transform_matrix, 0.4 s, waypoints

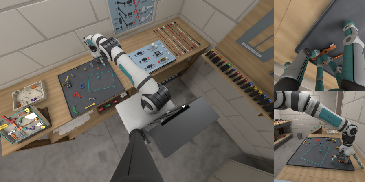R 780 153 20, 7 -2 -100, 19 98 0, 8, tips 0 -11 147, 98 -32 141, 8 11 146, -6 11 147, -100 -33 140. Base. Camera -9 159 825, 31 -19 -93, -51 -86 0
matrix: -0.979 0.194 0.066 0.780 0.193 0.981 -0.016 0.153 -0.068 -0.003 -0.998 0.020; gripper: 0.008; thumb: 0.000 -0.011 0.147; index: 0.098 -0.032 0.141; middle: 0.008 0.011 0.146; ring: -0.006 0.011 0.147; little: -0.100 -0.033 0.140
base: 0.000 0.000 0.000

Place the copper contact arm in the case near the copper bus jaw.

matrix: -0.980 0.189 0.068 0.778 0.188 0.982 -0.016 0.158 -0.070 -0.003 -0.998 0.047; gripper: 0.000; thumb: 0.000 0.007 0.136; index: 0.094 -0.031 0.143; middle: 0.000 -0.001 0.138; ring: 0.001 -0.006 0.136
